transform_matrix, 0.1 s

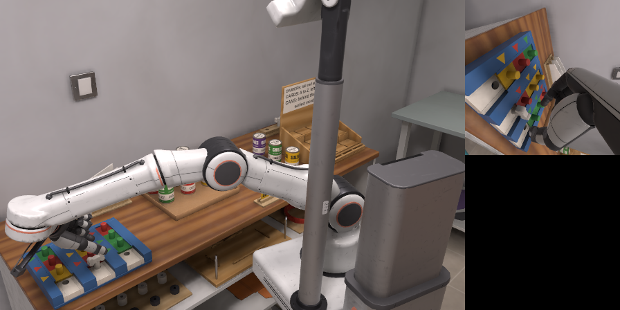R 302 594 102, 12 -67 -73, 97 24 -7, 31, tips 22 32 177, 21 107 178, 9 62 102, -14 57 90, -31 56 80. Base. Camera -710 670 820, 81 -39 -44, -43 -90 0
matrix: -0.222 0.968 0.117 0.302 0.697 0.242 -0.675 0.594 -0.681 -0.068 -0.729 0.102; gripper: 0.031; thumb: 0.022 0.032 0.177; index: 0.021 0.107 0.178; middle: 0.009 0.062 0.102; ring: -0.014 0.057 0.090; little: -0.031 0.056 0.080
base: 0.000 0.000 0.000

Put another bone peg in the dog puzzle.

matrix: -0.222 0.968 0.116 0.323 0.697 0.240 -0.676 0.569 -0.682 -0.069 -0.728 0.116; gripper: 0.027; thumb: 0.021 0.032 0.177; index: 0.022 0.101 0.178; middle: 0.008 0.062 0.105; ring: -0.014 0.057 0.092; little: -0.030 0.056 0.082
